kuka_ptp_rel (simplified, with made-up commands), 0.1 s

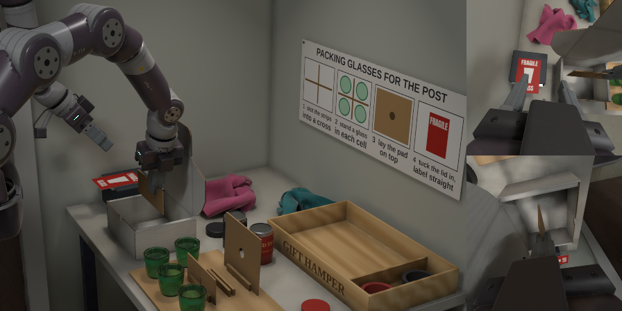R joints -26 49 21 72 30 33 92, 489 84 143, 0 30 -95, -100 1 0, 2. L joints 23 5 54 111 -36 -33 10, 438 274 205, 65 -6 -75, -9 -100 1, 57. Torso joints 852. Base. Camera -139 -1389 838, 46 81 -36, 87 -49 1

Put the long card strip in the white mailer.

R: PTP_REL {A1 0.08, A2 0.66, A3 0.27, A4 -0.35, A5 0.43, A6 -0.47, A7 -0.59}
R: GRIP(0.2)
